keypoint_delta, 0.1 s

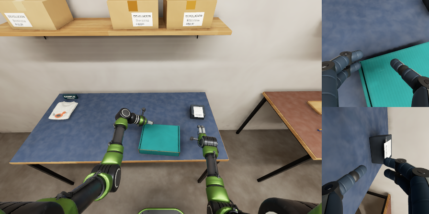R 285 853 534, 7 38 92, 3 -92 38, 30, tips 0 -24 146, 12 23 146, -12 22 146. L -100 800 585, 27 78 56, 90 0 -43, 50, tips 0 36 146, 12 -29 146, -12 -33 147. Base. Head 0 48. Camera 953, 0 74 67, 100 0 0

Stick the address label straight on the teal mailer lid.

R514514541502498502503489502t500500500i500500500m500500500 L490499495495500500514500496t500495500i500505500m500505500 B500500500
